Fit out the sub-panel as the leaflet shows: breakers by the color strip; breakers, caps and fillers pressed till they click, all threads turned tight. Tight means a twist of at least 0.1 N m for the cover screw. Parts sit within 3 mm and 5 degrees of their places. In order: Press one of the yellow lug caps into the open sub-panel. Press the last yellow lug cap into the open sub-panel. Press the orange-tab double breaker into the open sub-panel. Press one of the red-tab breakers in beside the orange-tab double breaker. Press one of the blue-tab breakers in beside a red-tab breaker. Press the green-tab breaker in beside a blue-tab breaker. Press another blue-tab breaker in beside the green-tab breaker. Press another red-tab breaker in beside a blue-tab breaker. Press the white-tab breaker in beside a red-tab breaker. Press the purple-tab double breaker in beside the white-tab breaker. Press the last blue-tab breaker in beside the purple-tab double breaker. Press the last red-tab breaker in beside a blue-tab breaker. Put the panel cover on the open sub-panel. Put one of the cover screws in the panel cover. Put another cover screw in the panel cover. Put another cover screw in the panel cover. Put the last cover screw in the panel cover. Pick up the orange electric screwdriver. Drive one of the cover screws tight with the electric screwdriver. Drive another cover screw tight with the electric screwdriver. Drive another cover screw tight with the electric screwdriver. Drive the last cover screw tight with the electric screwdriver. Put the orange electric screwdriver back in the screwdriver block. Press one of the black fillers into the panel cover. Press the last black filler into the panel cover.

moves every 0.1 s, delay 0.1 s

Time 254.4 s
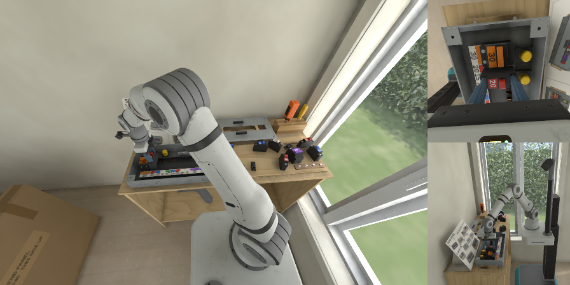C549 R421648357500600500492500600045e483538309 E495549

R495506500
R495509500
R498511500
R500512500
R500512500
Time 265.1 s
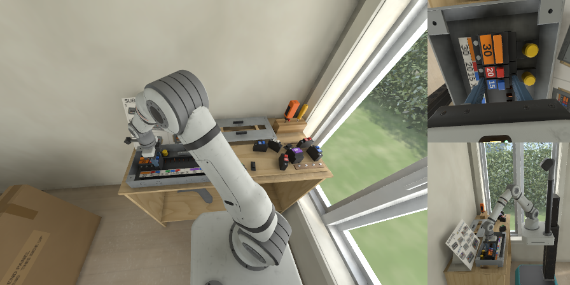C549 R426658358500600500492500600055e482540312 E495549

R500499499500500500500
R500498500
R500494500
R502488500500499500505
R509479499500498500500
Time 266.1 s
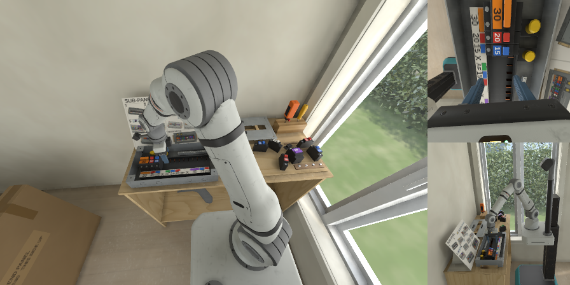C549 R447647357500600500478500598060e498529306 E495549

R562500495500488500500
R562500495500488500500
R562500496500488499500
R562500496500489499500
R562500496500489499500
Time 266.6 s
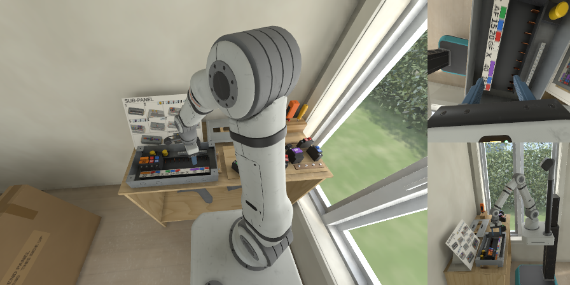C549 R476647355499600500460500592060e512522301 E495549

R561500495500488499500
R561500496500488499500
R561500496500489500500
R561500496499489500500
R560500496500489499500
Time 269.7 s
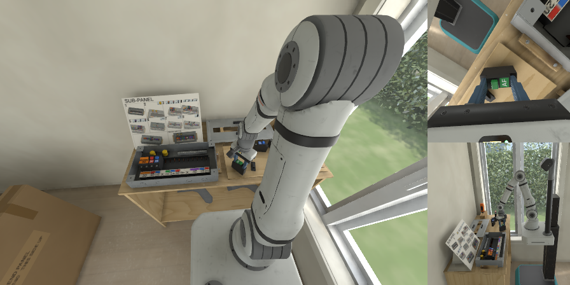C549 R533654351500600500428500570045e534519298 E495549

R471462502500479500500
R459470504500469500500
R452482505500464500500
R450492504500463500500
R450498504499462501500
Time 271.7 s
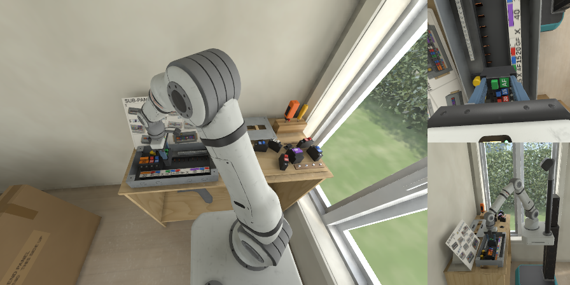C549 R439645359500600500507500400045e495530306 E495549

R500509500
R501503500500500501500
hold
hold
R499502499
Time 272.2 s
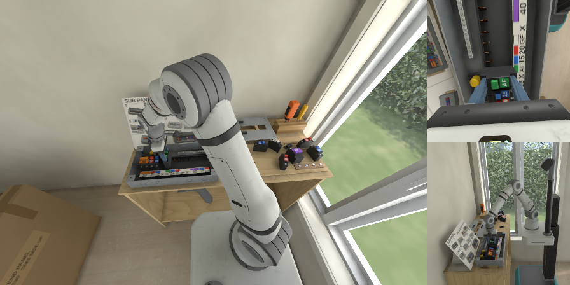C549 R438649359500600500509500400045e493532308 E495549

R498506499
R498510500
R499512500
R500512500
R500511500
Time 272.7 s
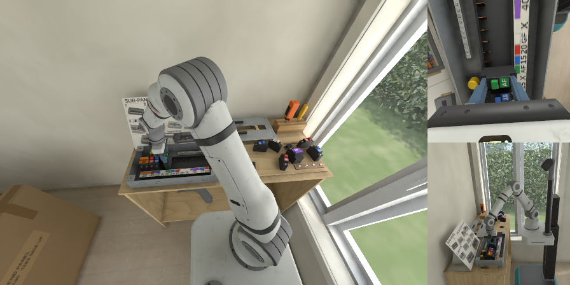C549 R438653359500600500509500400045e491534310 E495549

R500510500
R500510500
R500509500
R500508500
R500510500
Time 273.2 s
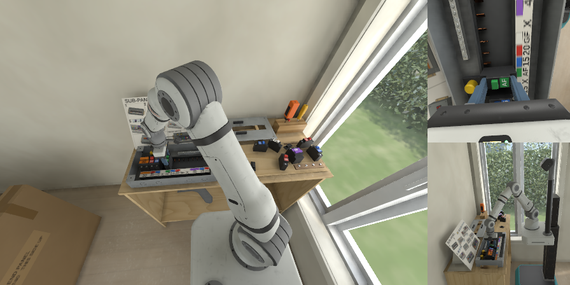C549 R438658359500600500509500400045e488536312 E495549

R500513501
R500514501
hold
hold
R500507501500500499510
R500500501
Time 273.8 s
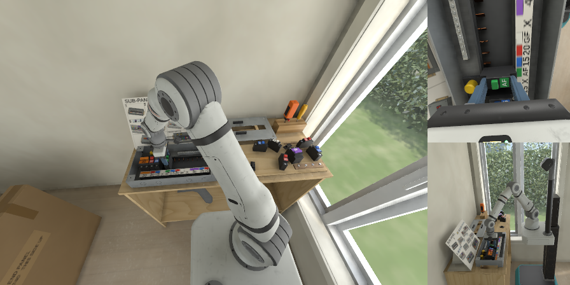C548 R437658360499600500509500400045e488536313 E495549

R500499500
hold
R500499500
R500498500
R501493500
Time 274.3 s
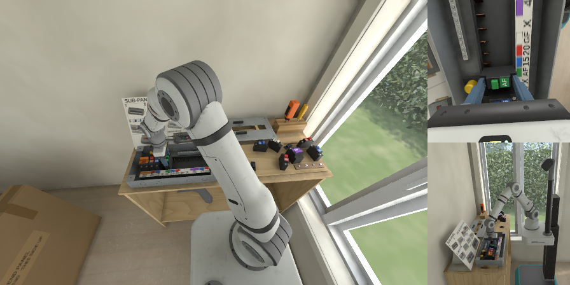C549 R438657359500600500509500400055e489536312 E495549

R504487501500501500505
R516479503500506500500
R530476506500512500500
R546482509500518500500
R558491511500523500500
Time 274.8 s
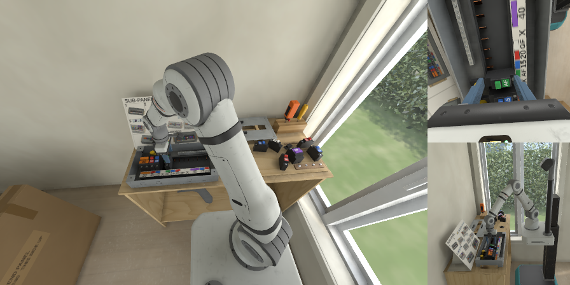C549 R444650360500600500500500400060e495531309 E495549

R564497513500525500500
R565499513500525500500
R566500513500525499500
R565501513500526499500
R565501513500526499500
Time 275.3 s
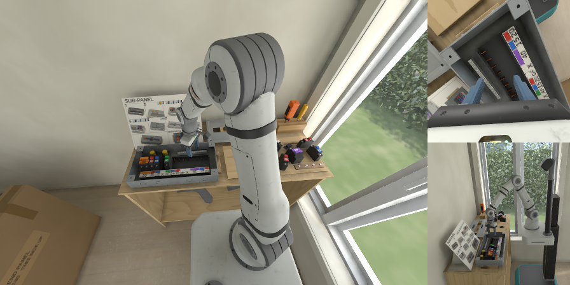C549 R477647367500600500457500410060e512525307 E495549

R565500513500526499500
R565500513500525499500
R565500514500525500500
R565500514500526500500
R566500514500526499500
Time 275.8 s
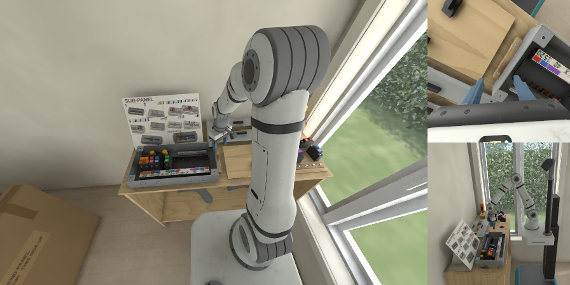C549 R511647374499600500421499439060e526523308 E495549

R565500514500525498500
R565500514500525499500
R565500514500526499500
R565500514500525499500
R558500513500522499500
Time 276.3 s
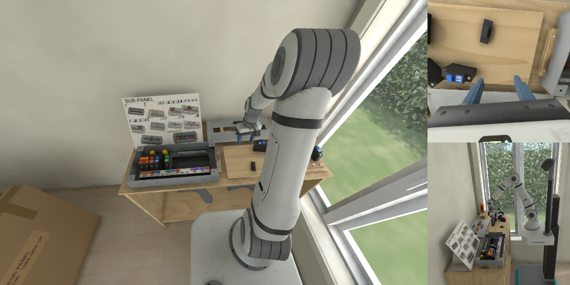C549 R546647381499600500402499481060e539525313 E495549

R549501511500519499500
R534500508500513499500
R521500505501508499500
R509500503501504499500
R503500501
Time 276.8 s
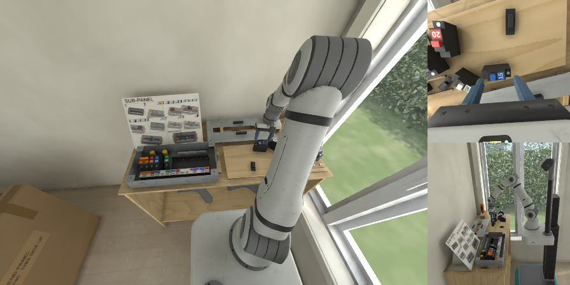C549 R569647385500600500401500512060e548528317 E495549

hold
hold
R500505500500499500495
R501511501500497500500
R501518502500497500500
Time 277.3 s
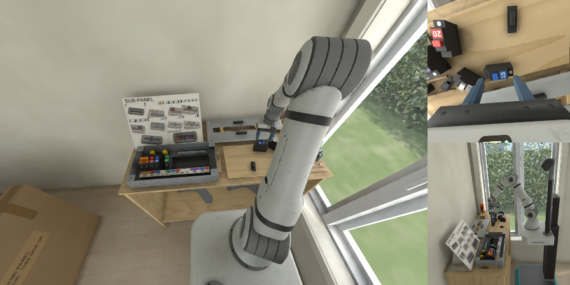C549 R569649386500600500401500511055e548528317 E495549

R500520501500498500500
R500518500
R500514500
R500508500
hold
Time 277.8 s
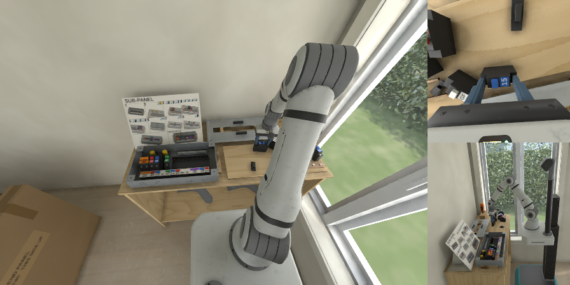C549 R569658386500600500400500509055e550532323 E495549

hold
R500500500500500500478
hold
hold
hold
hold
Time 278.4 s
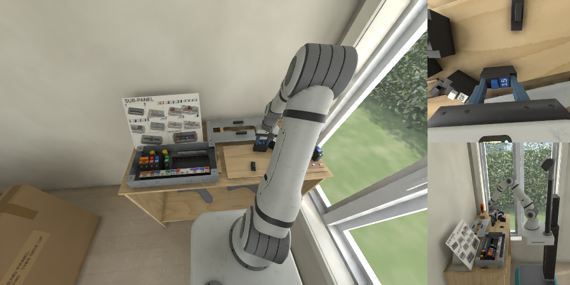C549 R569658386500600500400500509046e550532323 E495549

hold
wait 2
R500493500
R498485499500499500500
R491472498500496500500
R481463495500492500500
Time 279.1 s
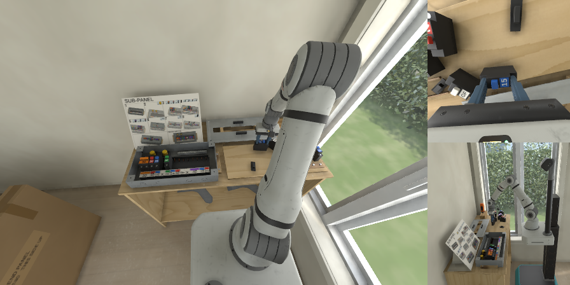C549 R568654386500600500400500507045e549531321 E495549

R464463492500485500500
R449470488499479500500
R439482486499476500500
R436491486500474501500
R434497486500473501500
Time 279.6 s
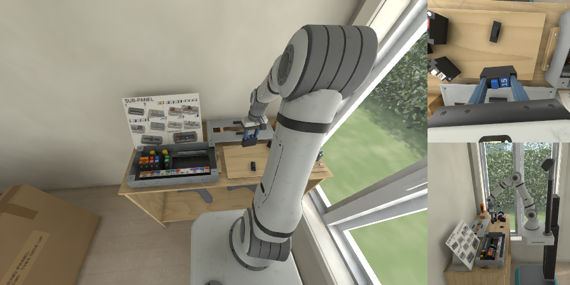C549 R545639381501600500403501474045e539523308 E495549

R434499486500473501500
R434500485500473501500
R434500485500473501500
R434500485499473500500
R433501486499472500500
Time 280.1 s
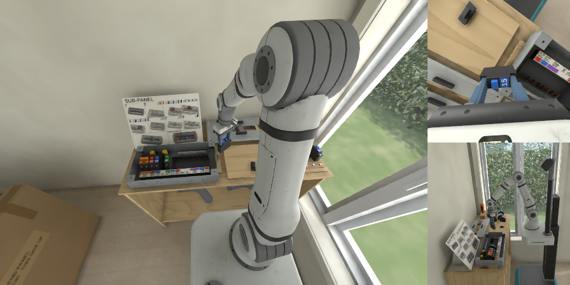C549 R510638373500600500427501432045e527520302 E495549

R433501486500472501500
R434500486500473501500
R434500486500473501500
R433501487499473501500
R433501487499473501500
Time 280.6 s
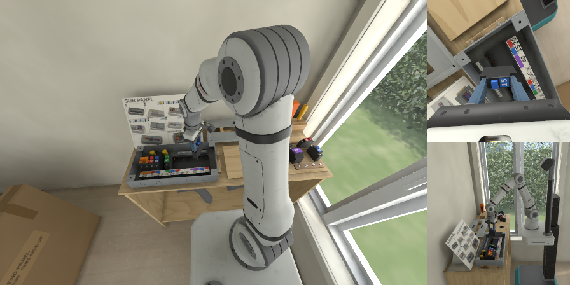C549 R475638366501600500469501405045e515522302 E495549

R435504487500474501500
R446513488500478501500
R459522491500483501500
R477523496500490500500
R490518499
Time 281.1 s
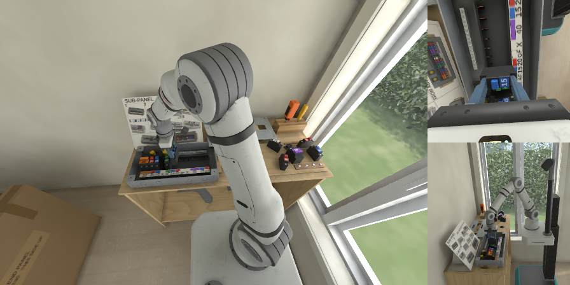C549 R446646360501600500508500400045e498529307 E495549

R498510499
R500504500500500501500
hold
hold
R497502499
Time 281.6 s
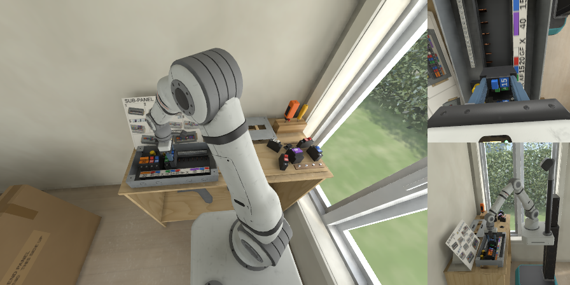C549 R446648360500600500509500400045e496530308 E495549

R495505499
R495509499
R498511500
R499512500
R500512500
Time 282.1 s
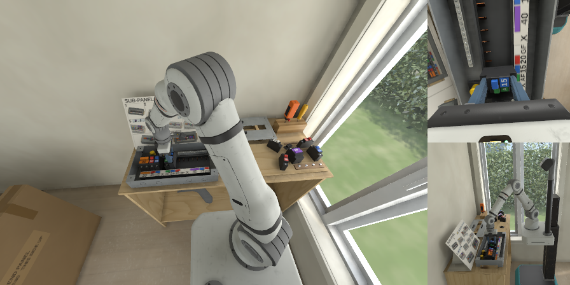C549 R444653360500600500509500400045e494532309 E495549

R500511499
R500510500
R500509500
R500509500
R500511500
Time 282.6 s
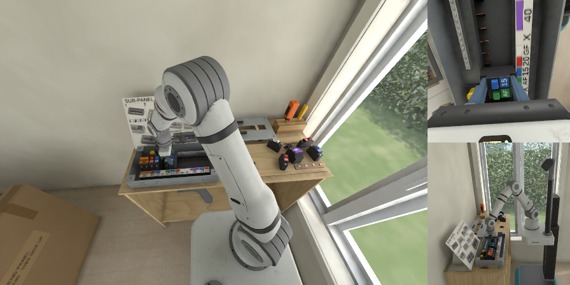C549 R444657360500600500509500400045e492534312 E495549

R500513500
R500513500
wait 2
R500507500499500499510
R500501500
R500499500
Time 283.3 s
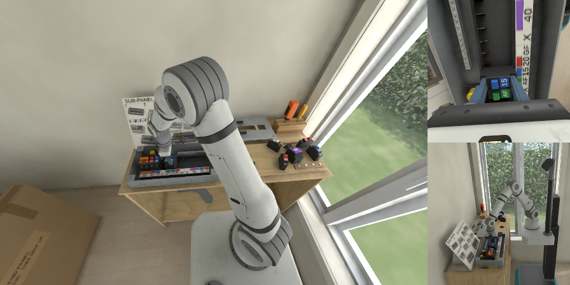C549 R444658360500600500509500400045e492534312 E495549

R500499501500500500500
hold
R500498500
R500493500
R502486500500500500505
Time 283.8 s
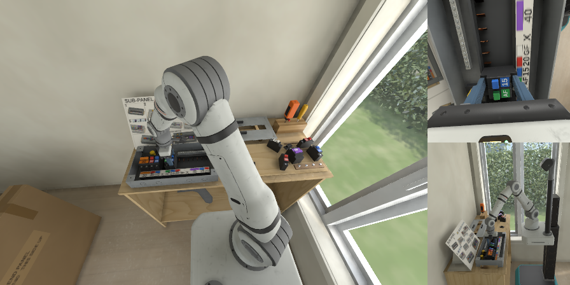C549 R444657360500600500509500400055e492534311 E495549

R514478499
R528475499500501500500
R546482500500503500500
R560492500499504500500
R567499500499503500500
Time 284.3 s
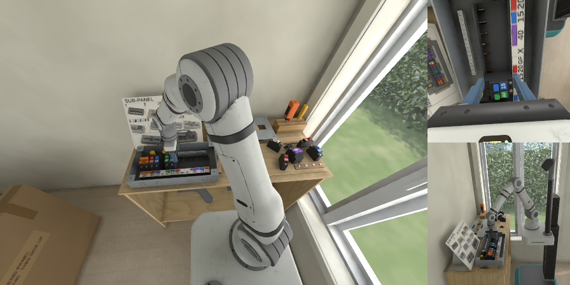C549 R455648360500600500507501400060e502527306 E495549

R568500500500503500500
R568500500500503499500
R568500500500503499500
R568501500500504499500
R568500500500504499500
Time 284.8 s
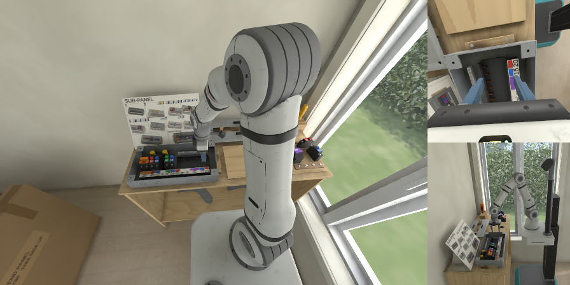C549 R491647360499600500501500400060e519521301 E495549

R568500501500503499500
R568500501500503499500
R568500501500503499500
R568500501500504499500
R568500501500504499500
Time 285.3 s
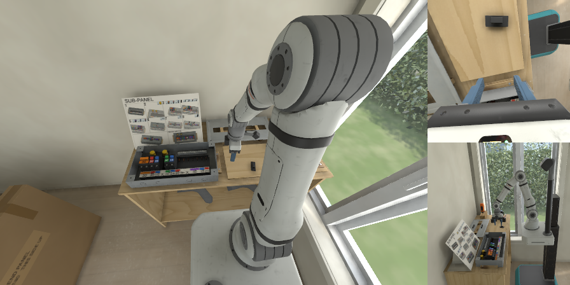C549 R527647360499600500494500400060e532519298 E495549

R568500501500503499500
R568500501500503499500
R568500501500503499500
R569500502500503499500
R568500502500503499500
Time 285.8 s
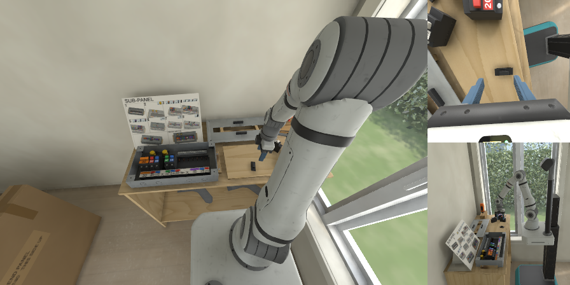C549 R562647360499600500488500401060e543520299 E495549

R561501501500503499500
R552500501500503499500
R537500501
R523500501500501499500
R511500501
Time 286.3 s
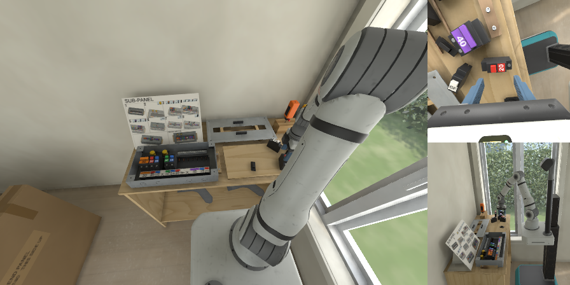C549 R592647360499600500483500402060e556523304 E495549

hold
hold
hold
R500505500500501500495
R501511500
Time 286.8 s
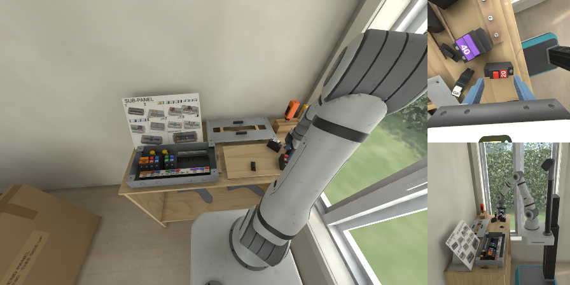C549 R594647360500600500482500402060e557524304 E495549

R501518500500501500500
R501520500
R500518500
R500513500
R500507499
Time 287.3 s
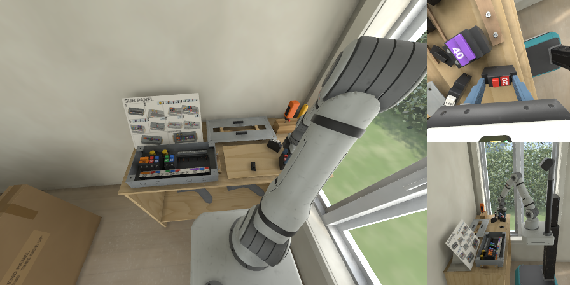C549 R595656360500600500481500402055e560526309 E495549

R500503500
R500500500
R500500500500500500478
hold
hold
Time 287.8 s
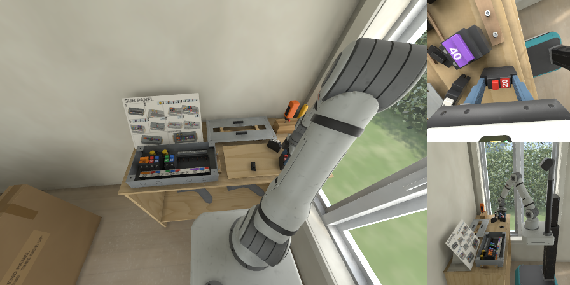C549 R595658360500600500481500402053e561527310 E495549

hold
hold
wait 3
R499493500
R497485500
R489472500
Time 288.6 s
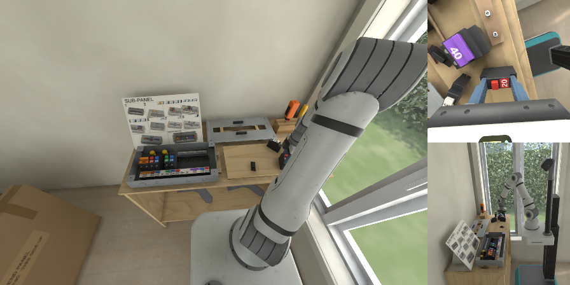C549 R594656360500600500481500402045e560527309 E495549

R478464499500499500500
R461465499500498500500
R446472499500497500500
R437482500500496500500
R434490500500496500500
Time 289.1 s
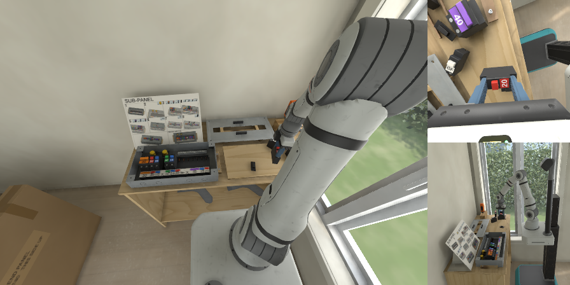C549 R576640360501600500484500401045e548520297 E495549

R433496500500496501500
R432499500500496501500
R432500500500496501500
R433500500500496501500
R433500500500496501500
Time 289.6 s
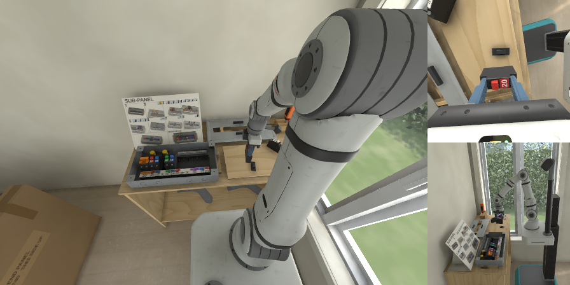C549 R540638360501600500491500400045e536517291 E495549

R432501500500496501500
R432501500500496501500
R432500500500496501500
R432500501500496501500
R432500501500496501500
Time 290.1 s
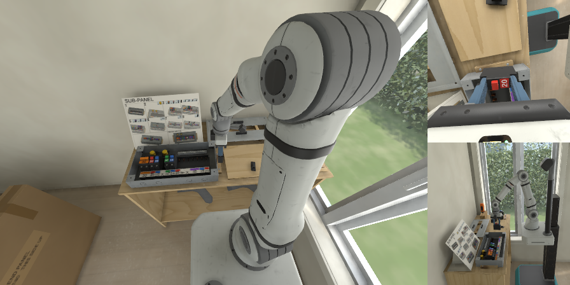C549 R500638360501600500499500400045e525518294 E495549

R431500501500496501500
R431500500500496501500
R432502500499497500500
R434505501499497500500
R443514501500497501500
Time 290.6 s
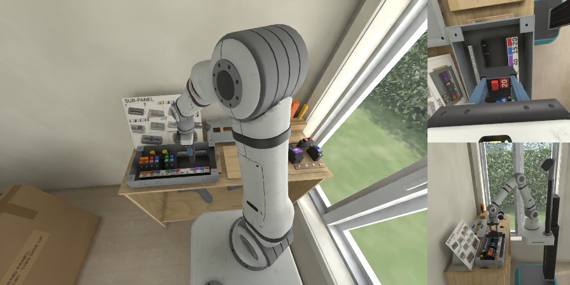C549 R468639360501600500505500400045e513522300 E495549

R456522501500497501500
R475523501
R489518501
R497509500
R500503500
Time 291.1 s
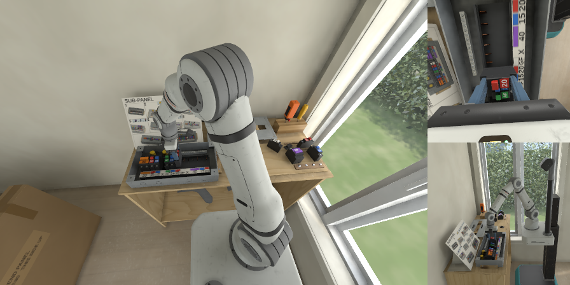C549 R452648360500600499508499400045e500528307 E495549

hold
hold
R497502499
R495505499
R495509500
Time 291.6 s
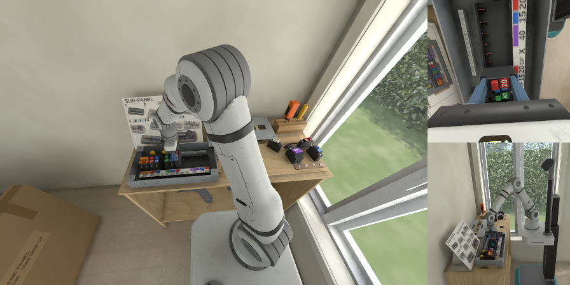C549 R451649360500600500508500400045e499529308 E495549

R497511500
R499512500
R500511500
R501511500
R501511500
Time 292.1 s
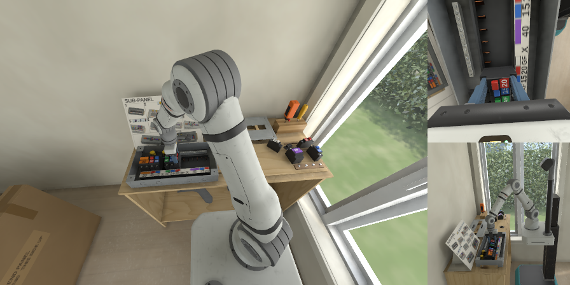C549 R450655360500600499508499400045e496531311 E495549

R500510500
R500509500501500500500
R500511500
R500513501
R500514501
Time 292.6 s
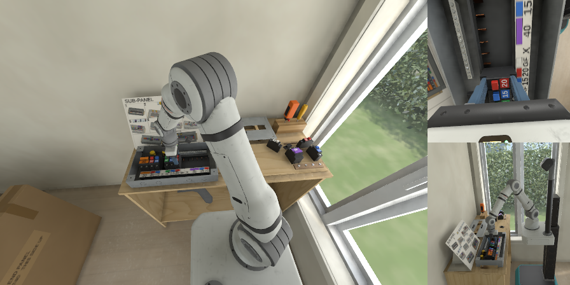C549 R450658361500600500508500400045e494533312 E495549

hold
hold
R500507501500500500510
R500501501
R500499501
R500498500
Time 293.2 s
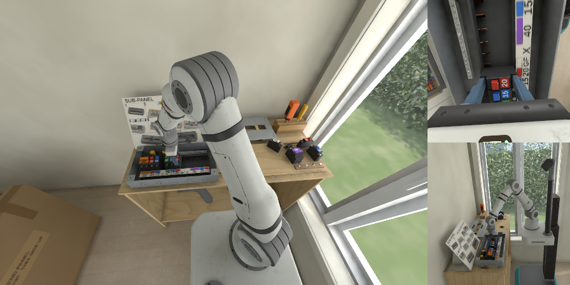C549 R451657360500600500508500400055e496532311 E495549

R501493500
R503487500500502500505
R513479503500507500500
R526476505500513500500
R543481509500522500500
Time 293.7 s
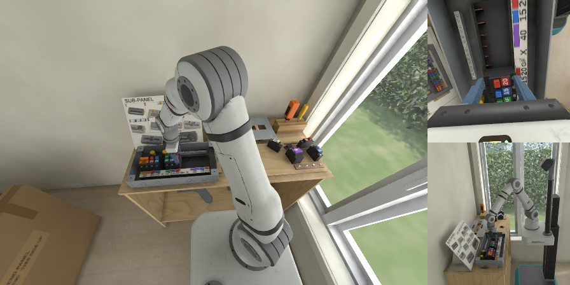C549 R454651361500600501502501400060e499530309 E495549

R556491511500528500500
R562497513499531499500
R563499513499532499500
R563500513500533499500
R564500512501532499500
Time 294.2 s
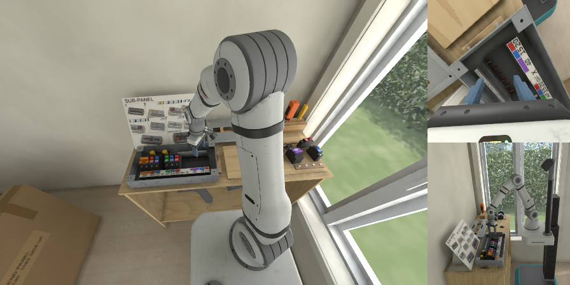C549 R484647367500600499451499413060e514524307 E495549

R564500512500532499500
R563500513500532499500
R563501514500532499500
R563500514500532499500
R564500514500533499500
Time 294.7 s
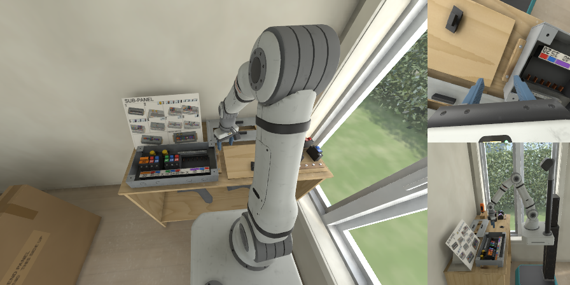C549 R518647374500600500411499455060e527523308 E495549

R564500514500533499500
R563500514501532499500
R563500514501532499500
R564501513500532499500
R564500514500532499500
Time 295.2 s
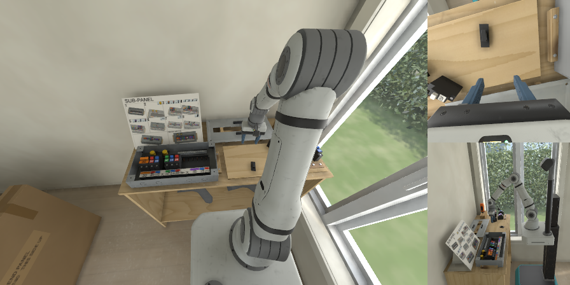C549 R552647381499600500401499512060e540524312 E495549

R564500515500532499500
R562500514500531499500
R556500512500528499500
R546500510500523499500
R532500508500517499500
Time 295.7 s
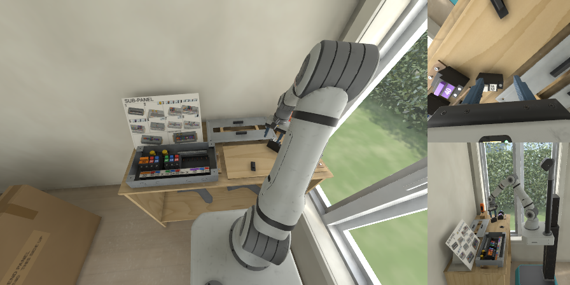C549 R585647387500600500424500565060e556531319 E495549

R520500505500510499500
R509500503500505499500
R503500501
R500500500500500500500
R500500500
hold
